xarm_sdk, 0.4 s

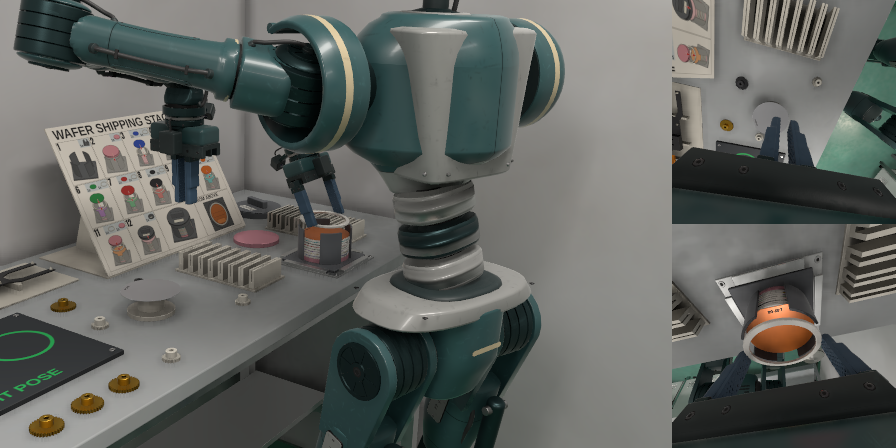R 394 -104 98, -39 -15 -91, 35 -94 0, 98. L 351 234 193, -1 0 -100, -94 -35 1, 12. Base. Camera -782 848 533, 74 -61 -29, -63 -77 4
right.set_servo_cartesian([394.3, -103.6, 97.6, 179.8, 24.7, 20.7])
right.set_gripper_position(757)
left.set_servo_cartesian([350.8, 233.5, 192.9, 179.7, 0.2, -69.3])
left.set_gripper_position(93)
base.move(0.0, 0.0, 0.0)

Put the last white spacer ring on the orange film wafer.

right.set_servo_cartesian([392.2, -102.9, 96.1, 179.5, 25.5, 20.6])
right.set_gripper_position(727)
left.set_servo_cartesian([350.8, 233.3, 193.0, 179.7, 0.2, -69.3])
base.move(-0.1, 0.0, 0.0)
